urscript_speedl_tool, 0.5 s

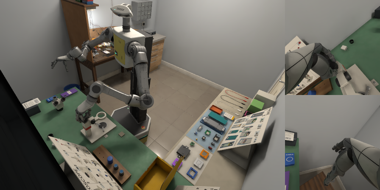R -721 751 1264, -31 94 -17, -94 -32 -10, 104, tips 9 -10 133, 25 112 135, 6 113 135, -11 113 131. L -325 767 687, 1 100 0, 72 0 69, 25, tips 15 -30 133, 25 -71 134, 7 -72 135, -11 -44 68. Base. Camera 956, 4 62 78, 100 -7 0

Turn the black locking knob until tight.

speedl(in_tool([0.001, 0.000, 0.000, 0.00, 0.00, 0.00]), a=5) # right
rq_move(0) # right
set_thumb([0.000, 0.000, 0.000]) # right
set_index([0.000, 0.000, 0.000]) # right
set_middle([0.000, 0.000, 0.000]) # right
set_ring([0.000, 0.000, 0.000]) # right
speedl(in_tool([0.000, 0.001, 0.002, 0.00, -0.01, 1.84]), a=5) # left
rq_move(231) # left
set_thumb([0.000, -0.002, 0.000]) # left
set_index([-0.001, 0.004, 0.000]) # left
set_middle([0.000, 0.002, 0.000]) # left
set_ring([0.000, -0.002, -0.011]) # left
set_base([0.000, 0.000, 0.000])
